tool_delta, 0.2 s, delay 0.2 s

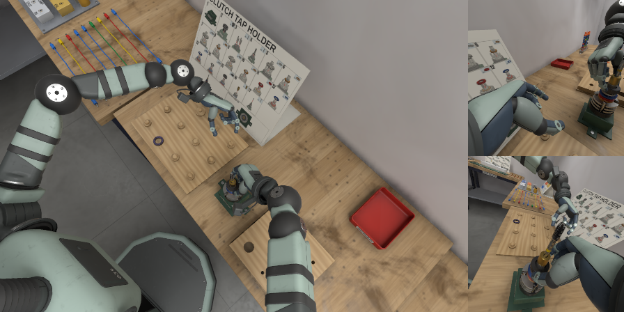R -20 710 207, -47 88 -7, -15 -1 99, 17, tips 11 19 104, 12 59 105, 5 37 59, -8 34 53. L -44 710 368, 10 70 -71, -99 0 -14, 31, tips 13 -9 104, 13 -70 105, 6 -36 62, -8 -34 56. Base. Camera 847, -3 93 38, 100 3 0

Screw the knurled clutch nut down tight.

R501498498453500589485t503520494i504480494m500500496r500500497 L500500500500500500499t500500500i500500500m500500500r500500500 B500500500
